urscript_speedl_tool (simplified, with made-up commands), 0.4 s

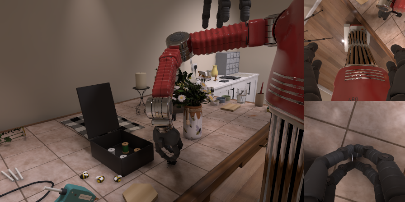R 63 401 705, 19 91 38, 90 0 -44, 0, tips 18 -6 147, 18 6 147, -18 6 147, -18 -6 147. L 156 -53 483, 0 100 0, 0 0 100, 126, tips 18 74 147, 18 -74 147, -18 -74 147, -18 74 147. Camera 448, -1 26 97, 100 2 0

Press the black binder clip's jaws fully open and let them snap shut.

right: speedl(in_tool([-0.023, 0.002, 0.037, 0.00, 0.00, 0.00]), a=5)
right: rq_move(254)
right: set_thumb([0.000, 0.000, 0.000])
right: set_index([0.000, 0.003, 0.001])
right: set_middle([0.000, 0.003, 0.000])
right: set_ring([0.000, -0.004, -0.001])
left: speedl(in_tool([0.000, 0.000, 0.000, 0.00, 0.00, 0.00]), a=5)
left: rq_move(0)
left: set_thumb([0.000, 0.000, 0.000])
left: set_index([0.000, 0.000, 0.000])
left: set_middle([0.000, 0.000, 0.000])
left: set_ring([0.000, 0.000, 0.000])
